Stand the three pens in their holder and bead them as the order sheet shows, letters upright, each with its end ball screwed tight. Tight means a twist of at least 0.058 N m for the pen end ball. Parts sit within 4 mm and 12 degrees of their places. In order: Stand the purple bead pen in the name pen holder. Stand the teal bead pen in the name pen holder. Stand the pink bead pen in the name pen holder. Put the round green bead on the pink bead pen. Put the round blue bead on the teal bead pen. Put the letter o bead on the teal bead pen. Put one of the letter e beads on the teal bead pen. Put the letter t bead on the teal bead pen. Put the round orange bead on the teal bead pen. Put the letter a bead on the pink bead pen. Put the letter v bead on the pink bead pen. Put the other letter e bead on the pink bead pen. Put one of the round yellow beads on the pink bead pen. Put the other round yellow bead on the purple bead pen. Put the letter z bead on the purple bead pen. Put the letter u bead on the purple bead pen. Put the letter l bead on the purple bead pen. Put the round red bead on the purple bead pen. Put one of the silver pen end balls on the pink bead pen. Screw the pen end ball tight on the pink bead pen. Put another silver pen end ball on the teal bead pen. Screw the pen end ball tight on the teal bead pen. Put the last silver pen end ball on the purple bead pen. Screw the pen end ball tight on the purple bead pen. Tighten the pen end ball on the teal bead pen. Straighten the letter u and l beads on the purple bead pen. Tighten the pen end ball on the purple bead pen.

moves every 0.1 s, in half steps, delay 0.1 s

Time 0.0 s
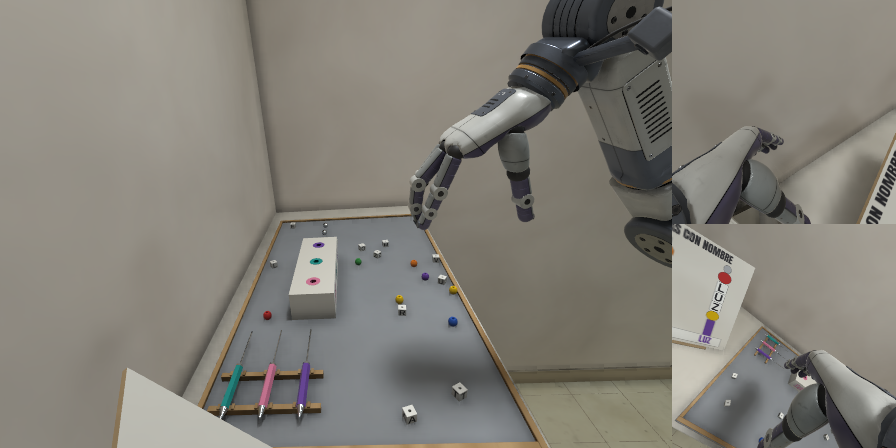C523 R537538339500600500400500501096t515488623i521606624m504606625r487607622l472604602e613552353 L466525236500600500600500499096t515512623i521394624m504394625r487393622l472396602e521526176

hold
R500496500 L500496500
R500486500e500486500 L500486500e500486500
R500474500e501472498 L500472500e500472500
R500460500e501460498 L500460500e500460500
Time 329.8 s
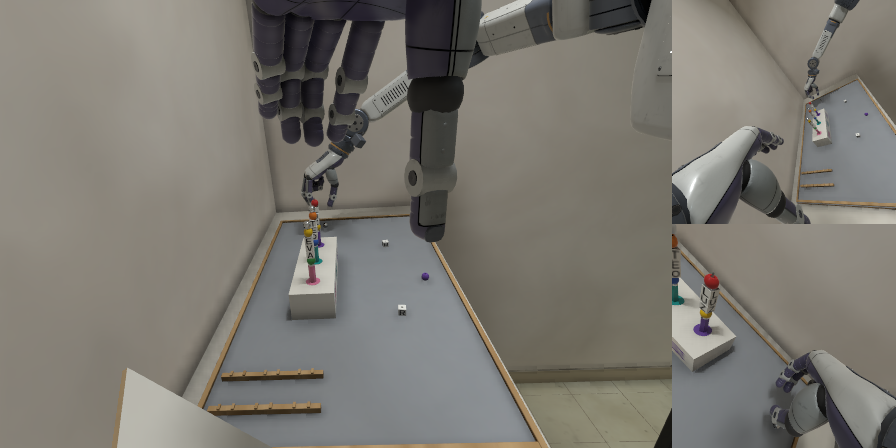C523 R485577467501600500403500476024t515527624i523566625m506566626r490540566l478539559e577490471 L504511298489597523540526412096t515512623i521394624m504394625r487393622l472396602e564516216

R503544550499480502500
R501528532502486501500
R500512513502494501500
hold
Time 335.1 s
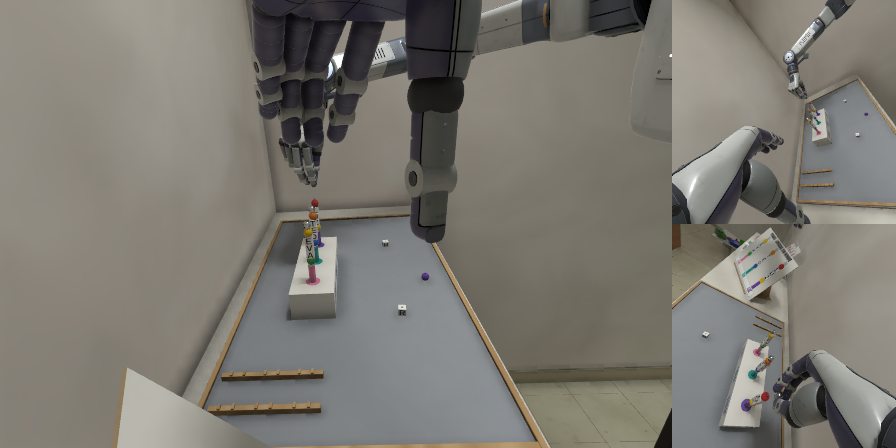C523 R483546421500600500464500407002t515537624i524556626m506552624r490543556l478542551e566484466 L504511298489597523540526412096t515512623i521394624m504394625r487393622l472396602e564516216

hold
hold
hold
hold
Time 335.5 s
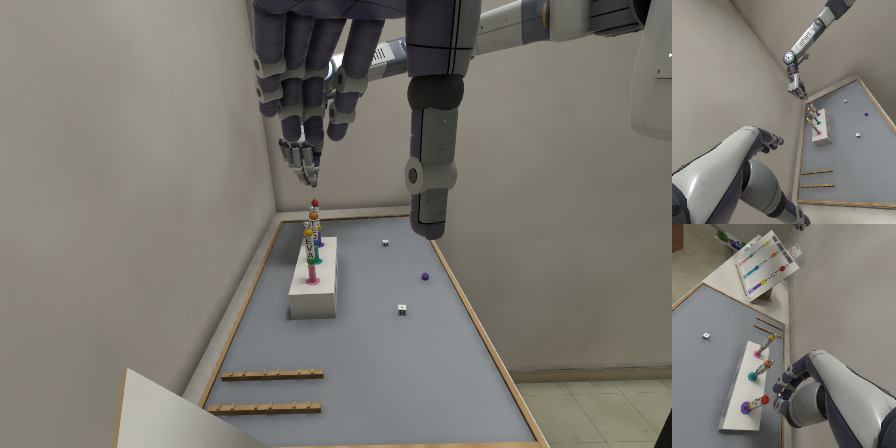C523 R483546421500600500464500407002t515537624i524556626m506552624r490543556l478542551e566484466 L504511298489597523540526412096t515512623i521394624m504394625r487393622l472396602e564516216

R499516497
R501530496
R501532498
R500526500
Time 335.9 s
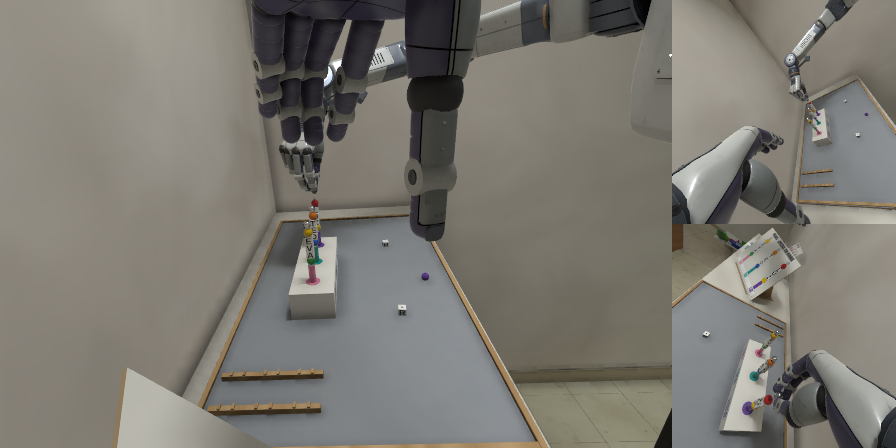C523 R483551421500600500464500407002t515537624i524556626m506552624r490543556l478542551e565486466 L504511298489597523540526412096t515512623i521394624m504394625r487393622l472396602e564516216

R500518500
R500510500500504500500
R500504500500534500500
R502502501502564501500
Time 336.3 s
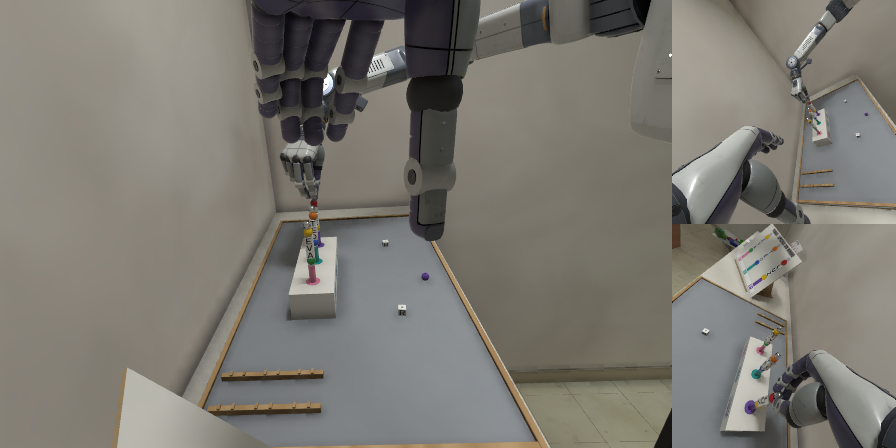C523 R483553421501600500455500411002t515537624i524556626m506552624r490543556l478542551e567487466 L504511298489597523540526412096t515512623i521394624m504394625r487393622l472396602e564516216

R504502501502576501500
R502502501500572500500
R502502501500568500500e518482509
R501502498500562500500
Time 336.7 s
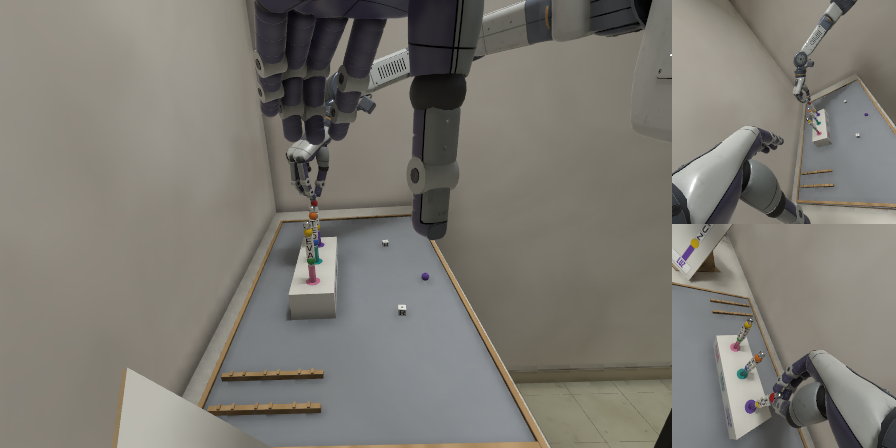C523 R484553421501600501416501446002t515537624i524556626m506552624r490543556l478542551e573483470 L504511298489597523540526412096t515512623i521394624m504394625r487393622l472396602e564516216

R501502498499540502500
R500502500499516502500
hold
hold
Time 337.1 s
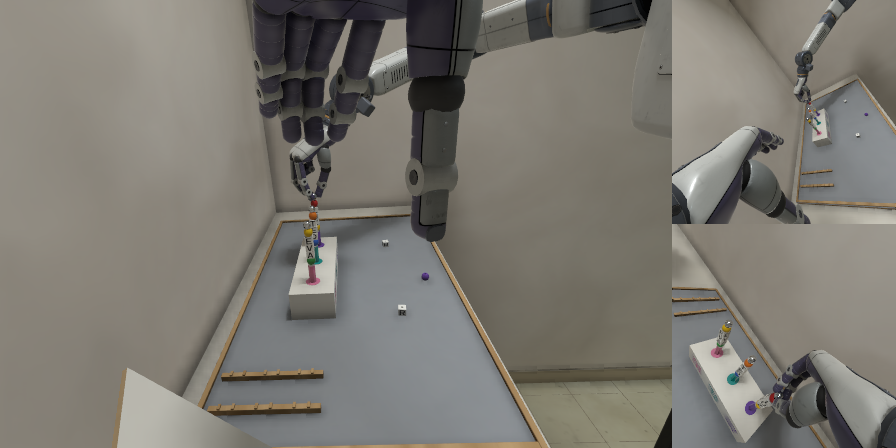C523 R484553421500600500407500462002t515537624i524556626m506552624r490543556l478542551e574482470 L504511298489597523540526412096t515512623i521394624m504394625r487393622l472396602e564515216

hold
hold
R500494500
R499488502
R497488501
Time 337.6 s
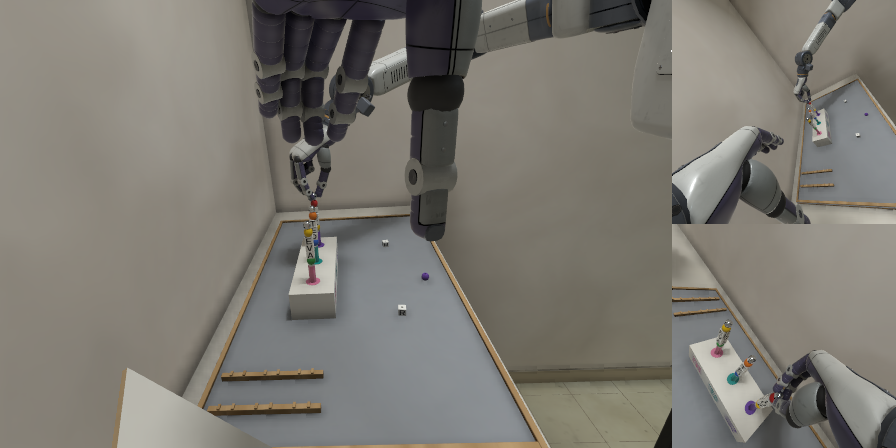C523 R484553421500600500407500462002t515537624i524556626m506552624r490543556l478542551e575482470 L504511298489597523540526412096t515512623i521394624m504394625r487393622l472396602e564515216

hold
hold
hold
hold
R500506500
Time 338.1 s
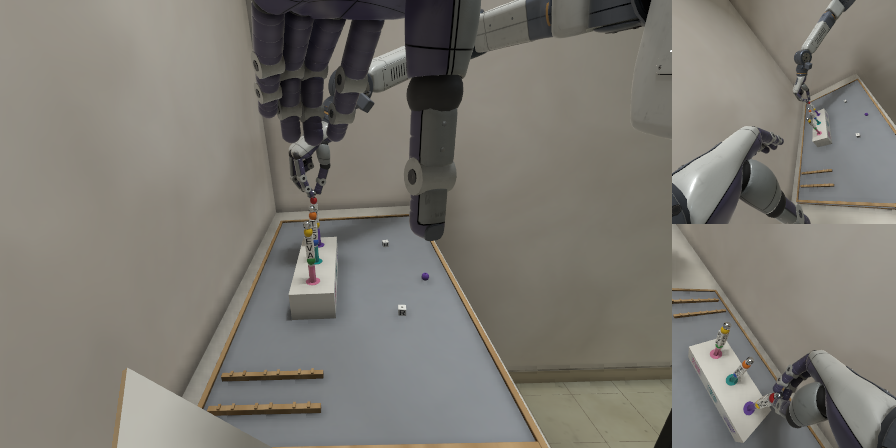C523 R484552421500600500407500462002t515537624i524556626m506552625r490543556l478542551e575482470 L504511298489597523540526412096t515512623i521394624m504394625r487393622l472396602e564515216

R500512500500506500500
R503512499501530498500
R503504499501556498500
R501500498500570500500
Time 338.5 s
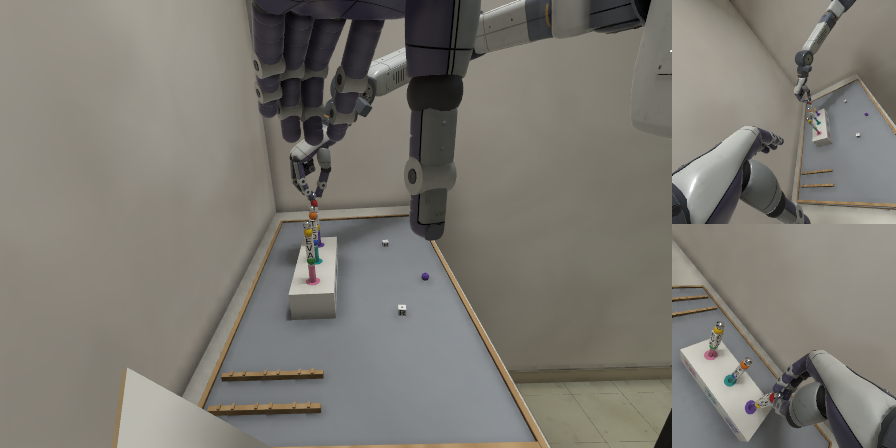C523 R484553421501600500401501483002t515537624i524556626m506552624r490543556l478542551e574483470 L504511298489597523540526412096t515512623i521394624m504394625r487393622l472396602e564515216

R501500498500582500500
R499500497500596500500
R499500497502600501500
R499500497502604501500
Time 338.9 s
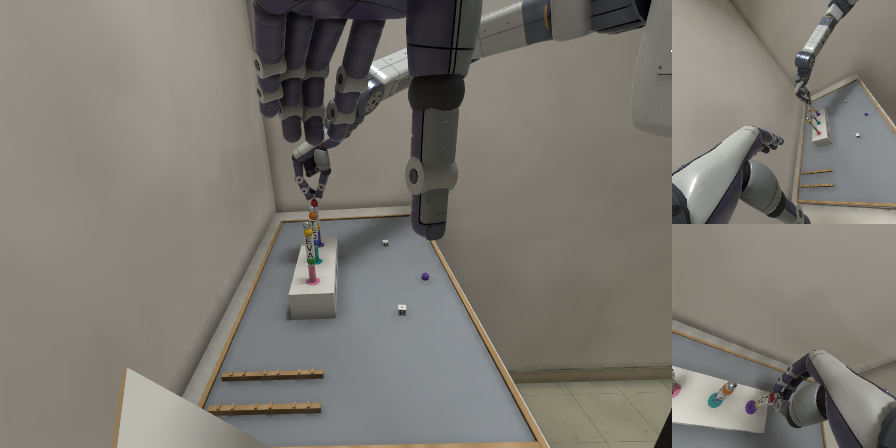C523 R484553421500600499412500548002t515537624i524556626m506552624r490543556l478542551e565487465 L504511298489597523540526412096t515512623i521394624m504394625r487393622l472396602e564515216

R499502497501604498500
R499500497501604498500e424522440
R499500497501604498500
R499502497501604498500e434518435
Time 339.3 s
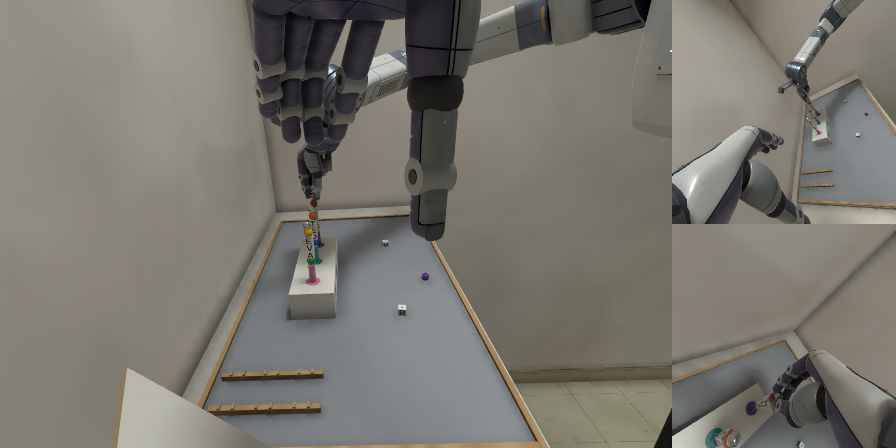C523 R484553420499600499471500596002t515537624i524556626m506552625r490543556l478542551e551493454 L504511298489597523540526412096t515512623i521394624m504394625r487393622l472396602e564515216

R501502496501604496500e439492439
R501500496501598496500e442470443
R499500497501560498500
R498500499499522497500
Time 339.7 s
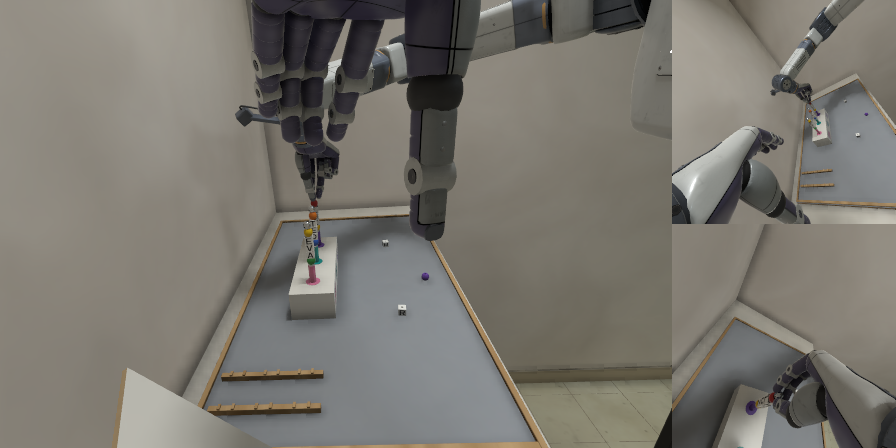C523 R484553420500600501534500594002t515537624i524556626m506552624r490543556l478542551e540490443 L504511298489597523540526412096t515512623i521394624m504394625r487393622l472396602e564515216

hold
hold
R500500500500500500500
hold
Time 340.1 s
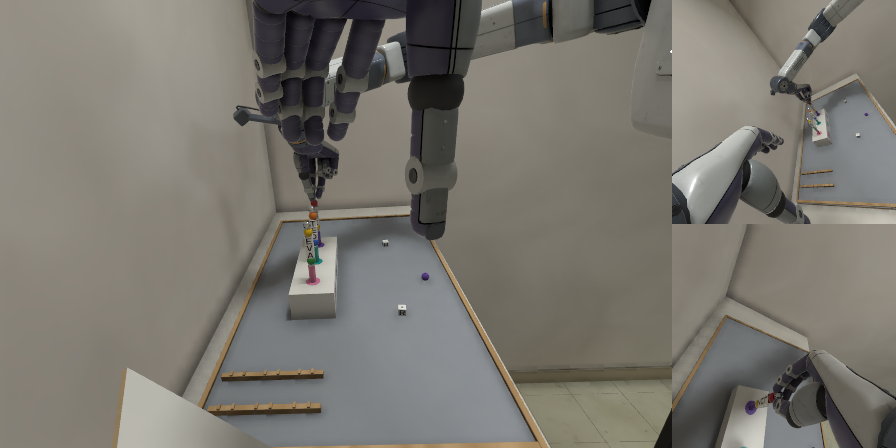C523 R484553420500600500536500593002t515537624i524556626m506552624r490543556l478542551e540490443 L504511298489597523540526412096t515512623i521394624m504394625r487393622l472396602e564515216

R498502499500498500500t501504499i499495498
R497502501500496500500t500499500i500499500
R497504501500470500500t500498500i500502500m500502500e508486514
R497504501498428499500t500496500i500504500m500505500
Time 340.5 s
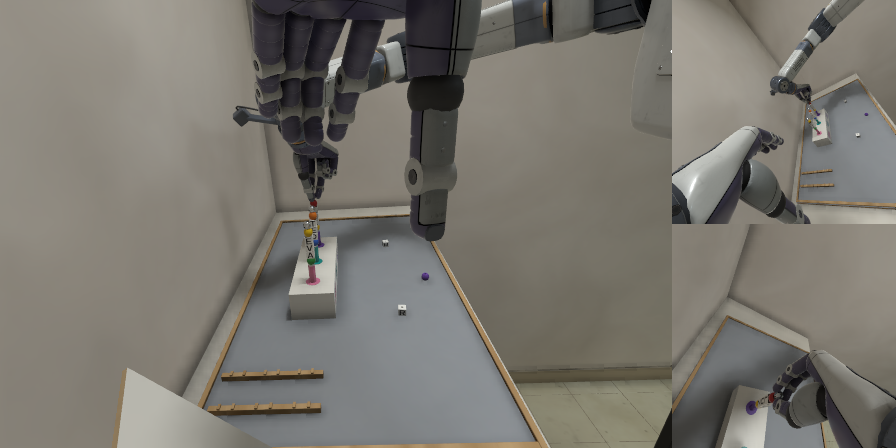C523 R483554420500600500527500596004t514536624i525557626m506552624r490543556l478542551e540489444 L504511298489597523540526412096t515512623i521394624m504394625r487393622l472396602e564516216

R499502502498400499500t500492500i500510500m500512501r500499502l500499501
R502500501499390502500t500494500i500509499m500515502r500500504l501498505e558476564
R502500501499392502500i499505499m500512501r500499504l500499503
R502500501499390502500i499500499m500503500l501498503
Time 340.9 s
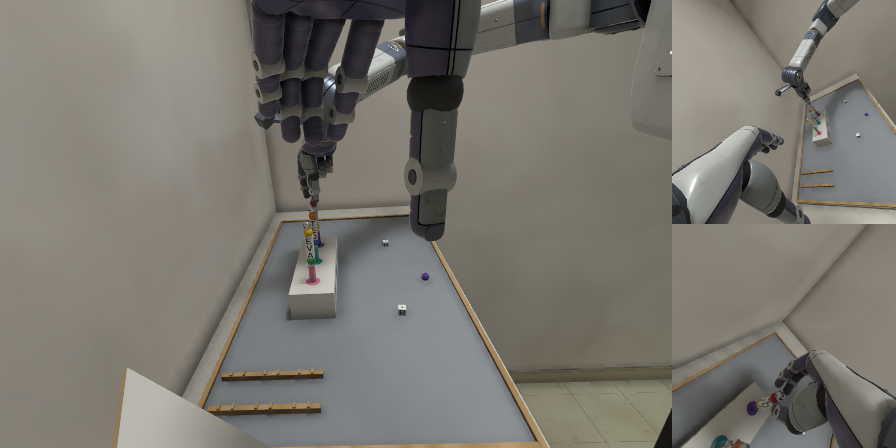C523 R483554420500600500451500587022t514529624i524567625m506566625r490543560l478540555e552484456 L504511298489597523540526412096t515512623i521394624m504394625r487393622l472396602e564516216

R502500501498390499500i499498500m500498500r500497504l501498503e577480558
R502500501498390499500r500498504
R502498501497398501500r500499505l500500502
R502500501497408501500r500500502l500500501e557484531
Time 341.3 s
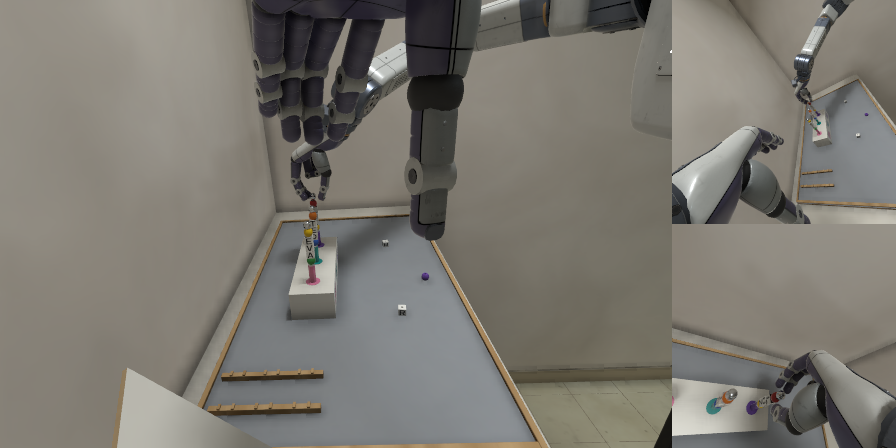C523 R484554420501600500403501524021t515529624i524565625m506564625r490540564l479538558e567481467 L504511298489597523540526412096t515512623i521394624m504394625r487393622l472396602e564516216

R499500502497418501500r500500502l500500501
R497500503497428501500l500500501e521482512
R497500503497436501500
R497498503497440501500l500501501
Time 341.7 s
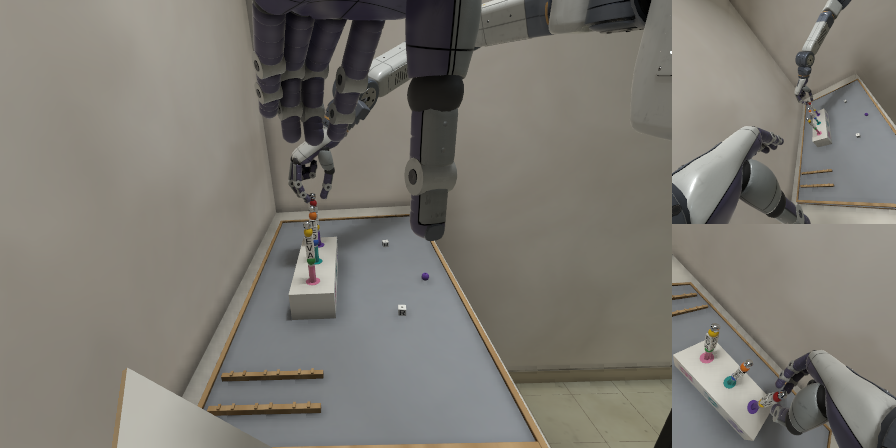C523 R484554420501600500405501469021t515529624i524565625m506564625r490540566l479539559e572478470 L504511298489597523540526412096t515512623i521394624m504394625r487393622l472396602e564516216

R499498504499442502500
R499500504500440500500
R499500502500438500500e488522493
R498500499499438502500
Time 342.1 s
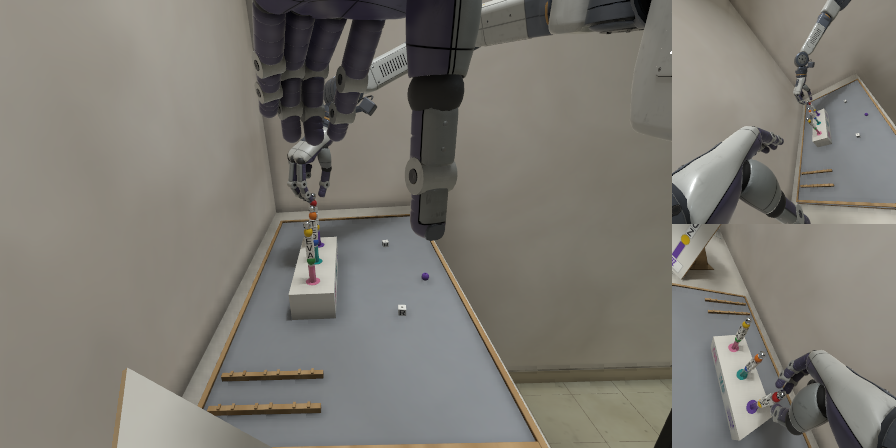C523 R484554421501600500428501431021t515529624i524565625m506564625r490540566l479539560e571480469 L504511298489597523540526412096t515512623i521394624m504394625r487393622l472396602e564516216

R498500499500430500500
R497500501500414500500
R498500499498402499500
R498502499498394499500e419516442
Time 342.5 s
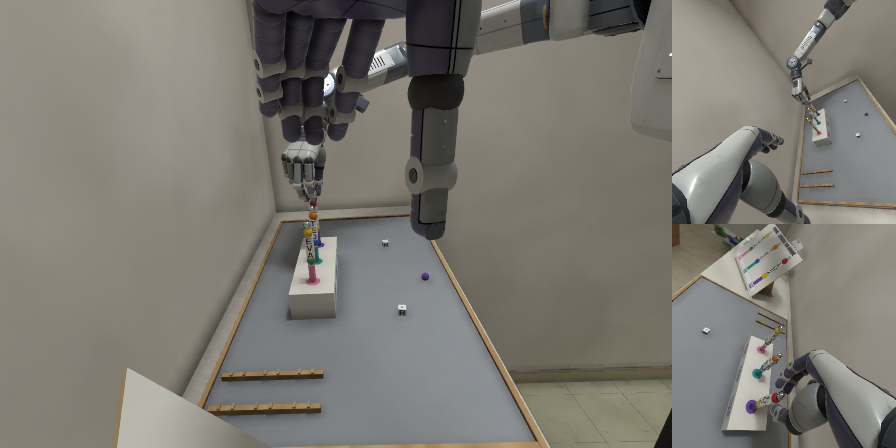C523 R484554421500600500480500402021t515529624i524565625m506564625r490540566l479539560e561485463 L504511298489597523540526412096t515512623i521394624m504394625r487393622l472396602e564516216

R498502499500390500500
R498500499502390501500
R498500499503390499500
R498500499503388499500e425496413
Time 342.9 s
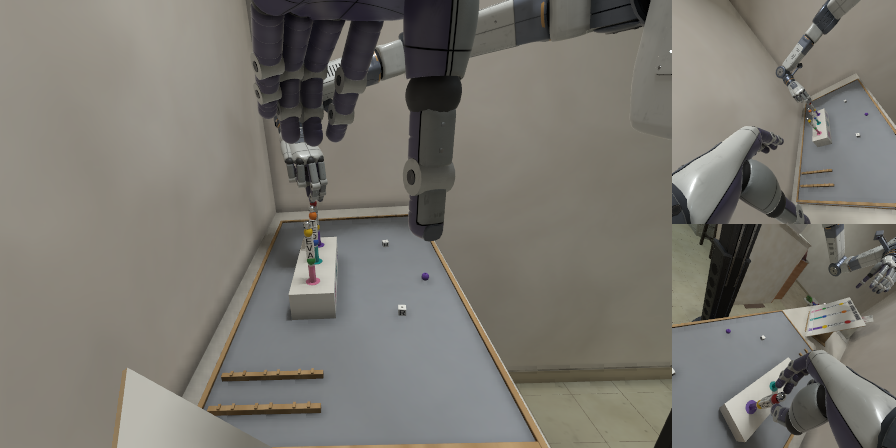C523 R483554421500600499558499419021t515529624i524565625m506564625r490540566l479539560e543488447 L504511298489597523540526412096t515512623i521394624m504394625r487393622l472396602e564515216

R498500499503390499500t500505500i500495500m500495500
R498498499502388501500
R499500502504404500500i500495500m500495500
R499498502504448500500t500504500i500495500m500495500e487484478
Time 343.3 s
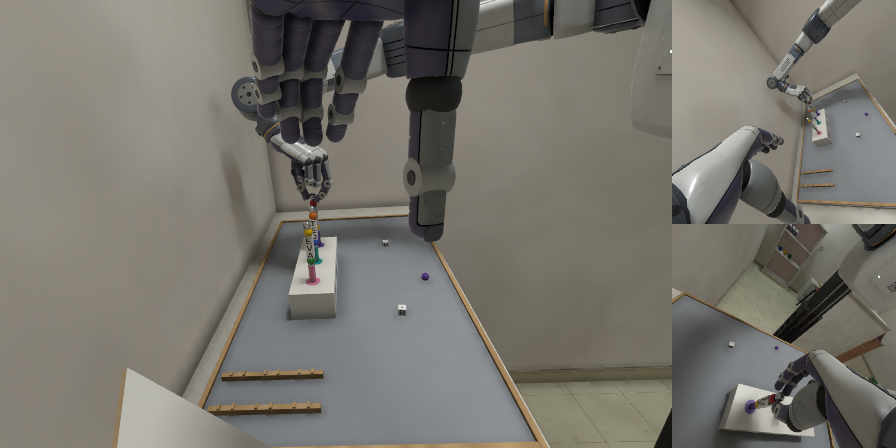C523 R483554420500600498598499483012t515533624i524560625m506559625r490540566l479539560e534487435 L504511298489597523540526412096t515512623i521394624m504394625r487393622l472396602e564515216

Rt500504500i500495500m500495500
R499500504502498501500t500504500i500494500m500495500
R499502504502516501500t501500500m500495500
R499500502502560501500t501505499i499498499m500498499
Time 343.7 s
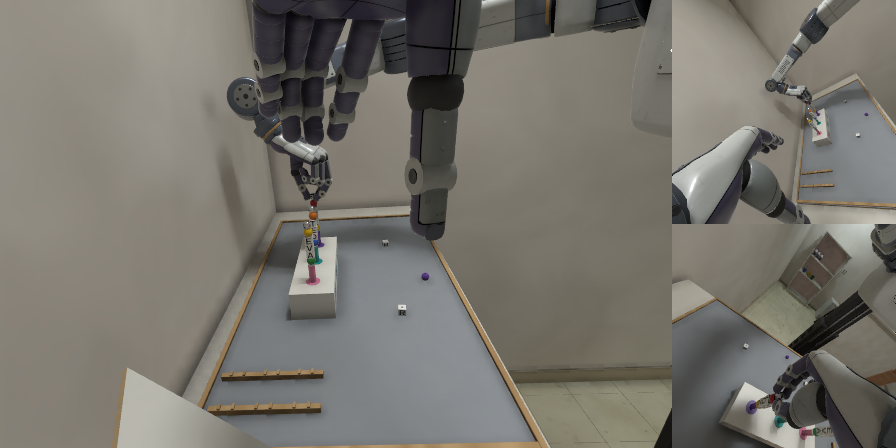C523 R483554420500600500599500485006t515535625i524555626m506555626r490540566l479539560e533485434 L504511298489597523540526412096t515512623i521394624m504394625r487393622l472396602e564515216

R501502503500596500500t501511497i499496498m500497498r500500497l500500498
R501502503500610500500t502517494i499495497m500495496l501500497e545508563
R501500503500612500500i499494497r500500497
R503500503500610500500i498492497m499492496r500500497l501501497
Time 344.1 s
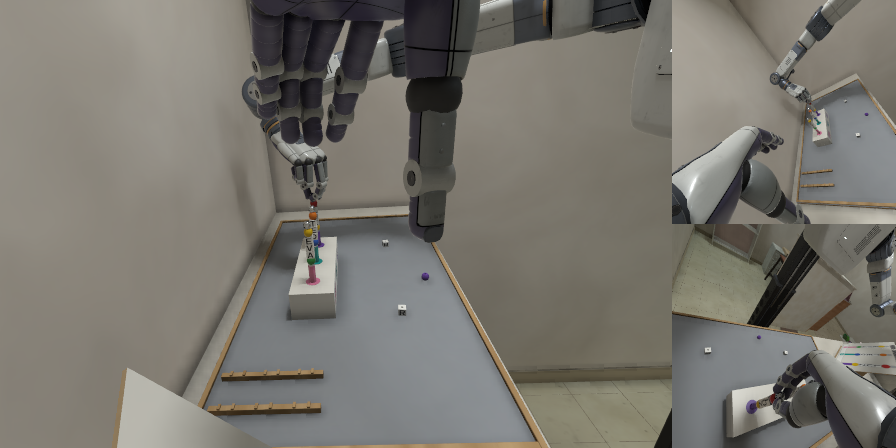C523 R483554421500600500562500421003t515538624i524556625m507556625r490540563l479539557e542487446 L504511298489597523540526412096t515512623i521394624m504394625r487393622l472396602e564515216

R504500501499612502500r500500497e585492587
R502500501499612502500t502513496r500500497l500500498
R502500501497612501500r500500497l500500498
R502500501499608502500e581476558
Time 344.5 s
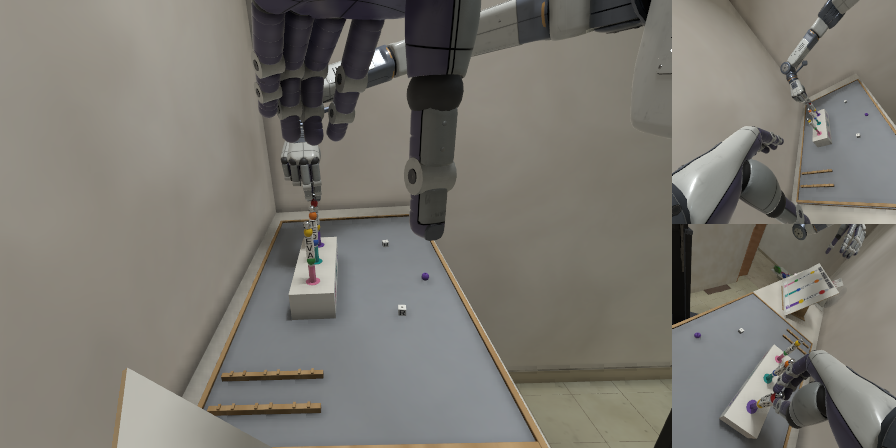C523 R484554421501600501484501401003t515537624i524555625m506554625r490540560l479540554e560486462 L504511298489597523540526412096t515512623i521394624m504394625r487393622l472396602e564515216

R502500501499602502500t502514495m500493497r500501497l500501498e565460543
R501498498499582502500e543458527
R501500498499564502500e526462516
R501500498499558502500r499501499l500501499
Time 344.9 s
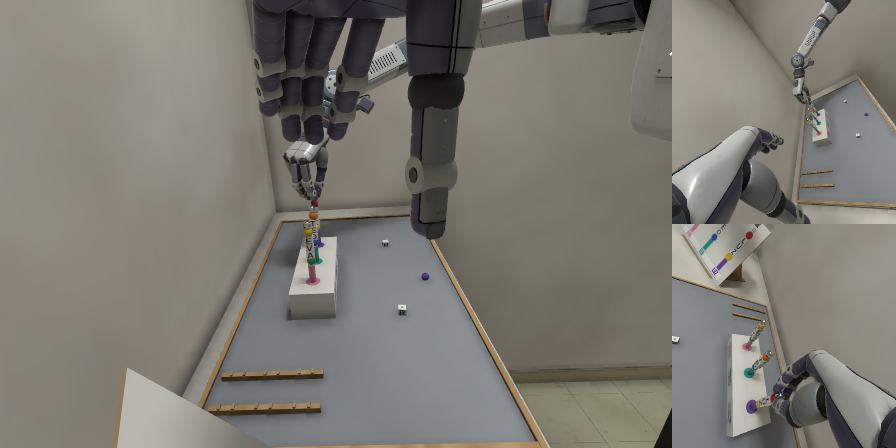C523 R484554421501600500429501430003t515537624i524555625m506555625r491541557l479541552e569477468 L504511298489597523540526412096t515512623i521394624m504394625r487393622l472396602e564516216

R501500498500558500500
R501500498500556500500
R501500498500554500500r500502499l500500499
R501500498500554500500
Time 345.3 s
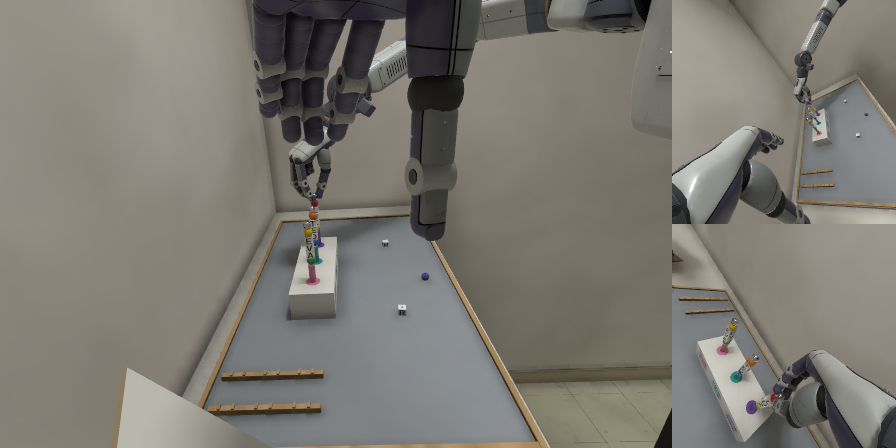C523 R484554420501600500406501465003t515537624i524555625m506555625r490542556l478542551e571474469 L504511298489597523540526412096t515512623i521394624m504394625r487393622l472396602e564516216

R501500498500560500500e492502497
R498500499500570500500
R498500499500580500500
R498500499500592500500e452504474
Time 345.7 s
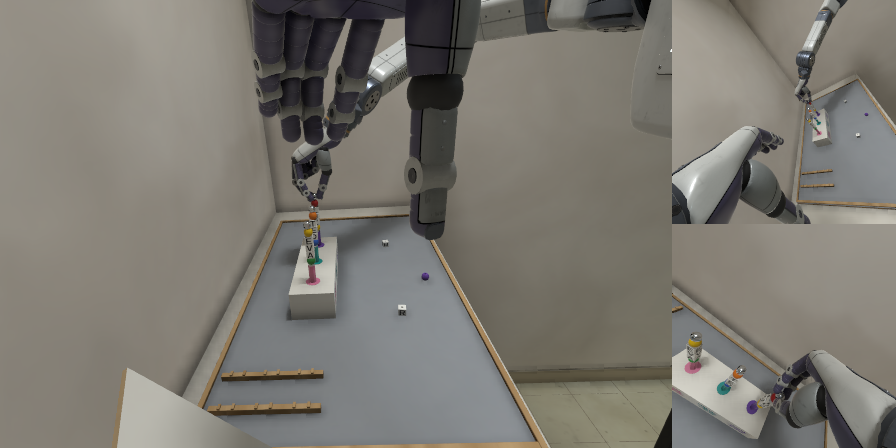C523 R484554420501600499401501515003t515537624i524555625m506555625r490543556l478542551e568476468 L504511298489597523540526412096t515512623i521394624m504394625r487393622l472396602e564515216

R496500499502602501500
R496500499503610499500
R496500499501610498500e417510437
R499500497501612498500
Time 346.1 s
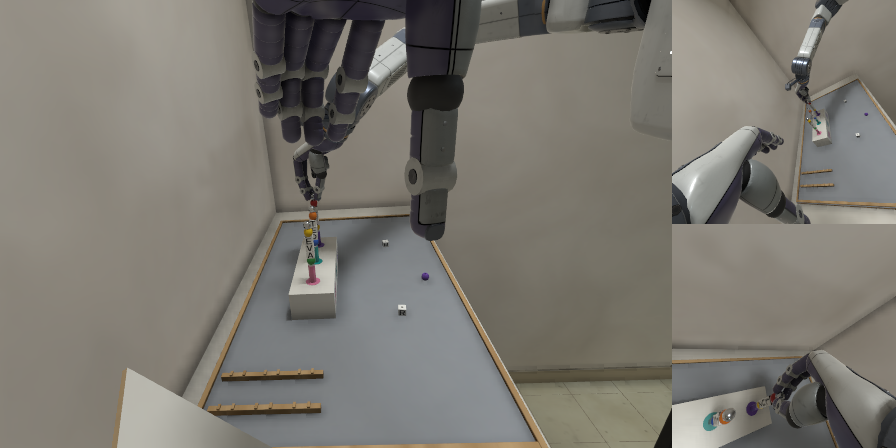C523 R484554420500600499441501581003t515537624i524555625m506555625r490543556l478542551e553477458 L504511298489597523540526412096t515512623i521394624m504394625r487393622l472396602e564516216

R498500499501612498500e431516434
R500500500501612496500
R500500500501610496500
R501500498501582498500e465516455
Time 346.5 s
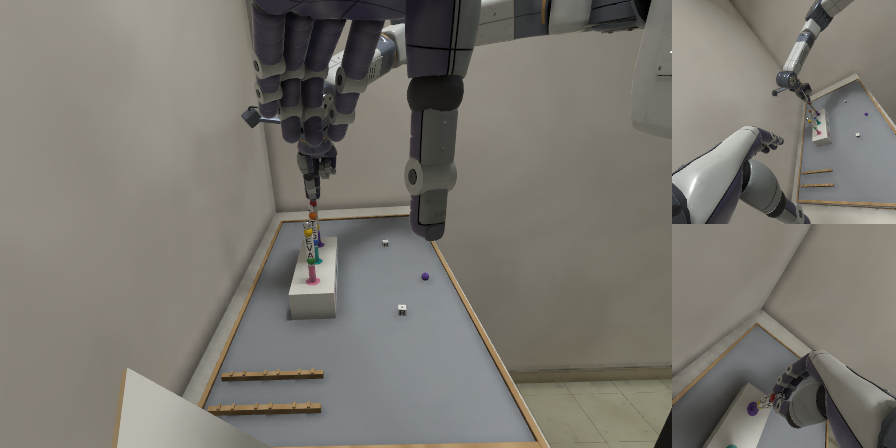C523 R483554420499600500519500598003t515537624i524555625m506555625r490543556l478542551e540482445 L504511298489597523540526412096t515512623i521394624m504394625r487393622l472396602e564516216

R501500498501538498500
hold
hold
hold
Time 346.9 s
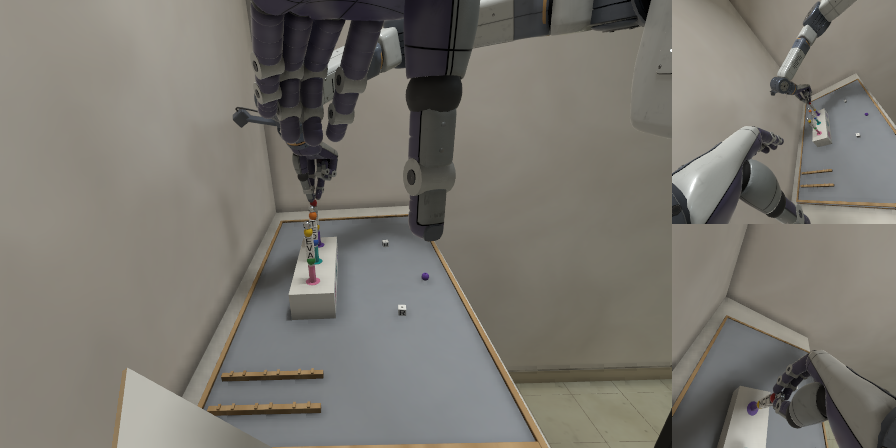C523 R483554420500600500536500593003t515537624i524555625m506554625r490543556l478542551e538483442 L504511298489597523540526412096t515512623i521394624m504394625r487393622l472396602e564515216

hold
hold
R500500500498496499500t501507498i499496499m500497499
R500500500498486499500t500499500i500501500m500501500
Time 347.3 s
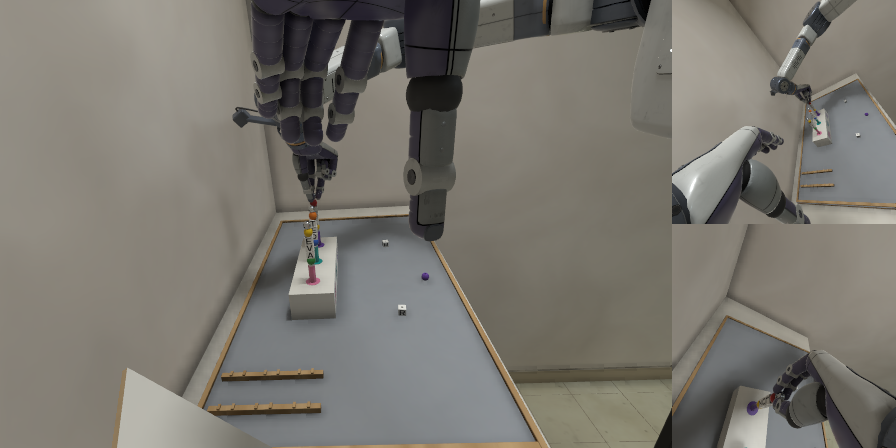C523 R483554420500600500534500594003t515537624i524555626m506555625r490543556l478542551e538482442 L504511298489597523540526412096t515512623i521394624m504394625r487393622l472396602e564515216

R500500500500450500500t500498500i500502500m500502500
R502500501500412500500t500496500i500504500m500504500
R502500501499394502500t500493500i500508500m500509500r500498502l500499502e549474558
R503500499499390502500t500493500m500510500r500499504l500499503
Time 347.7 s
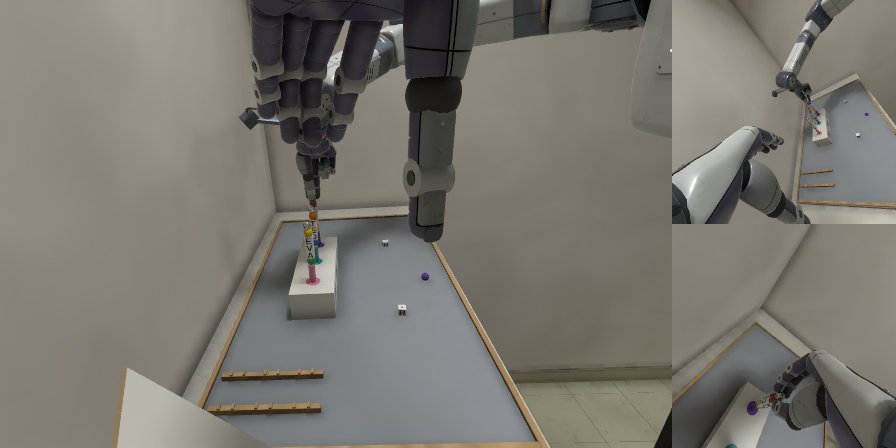C523 R483554420500600500479500598013t515532624i524560626m506560625r490543556l478541551e545479450 L504511298489597523540526412096t515512623i521394624m504394625r487393622l472396602e564516216

R504500500500392500500t500497500m500505500r500497504l501497504
R502500501500392500500i500501500r500499506l501499505e573488561
R501500503497392501500r500499503
R502500501497392501500r500500502l500500503e578488550 Le500496500
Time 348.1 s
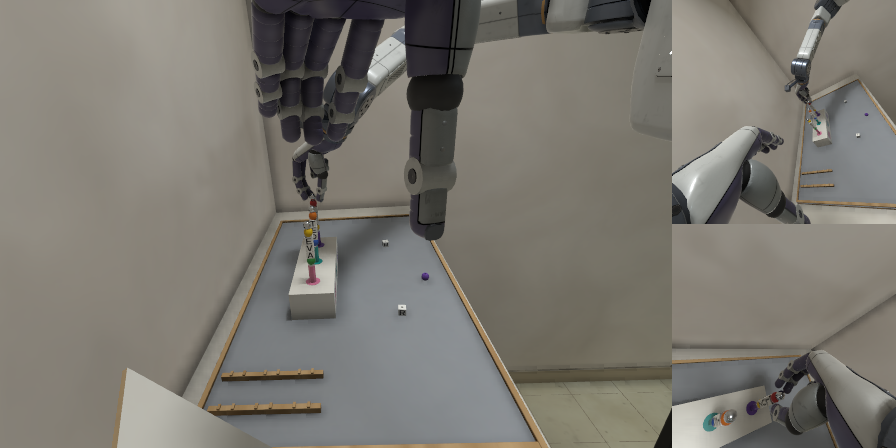C523 R484554420501600500415501552021t515529624i524564626m506565625r490540563l479539557e560476463 L504511298489597523540526412096t515512623i521394624m504394625r487393622l472396602e564516216

R502500501499402502500r500500502
R499500502497412501500l500500502e545484523 Le500500500
R499500504498422499500r500500502
R499498504497434501500r500500502
